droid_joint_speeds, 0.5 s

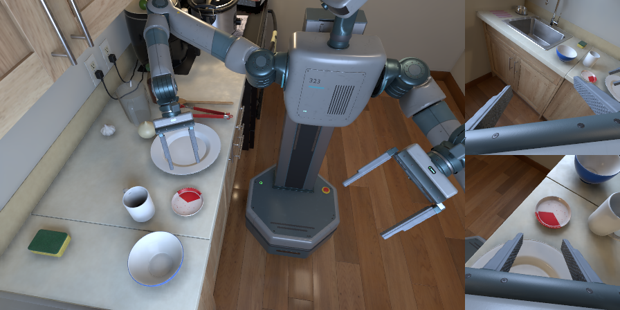R joints 58 119 -69 139 -81 38 -8, 374 -467 73, 53 27 -80, 46 -89 0, 80. L joints 62 33 -29 128 -105 82 41, 574 49 243, 43 -75 -50, -68 -64 36, 128. Torso joints 666. Camera 940 -197 819, -64 -11 -76, -15 99 -2

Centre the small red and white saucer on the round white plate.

[-0.04, -0.50, 0.30, -0.10, -0.45, 0.40, 0.72, 0.00, 0.00, 0.00, 0.00, 0.01, 0.00, 0.00, 0.00, 0.00, 0.001]
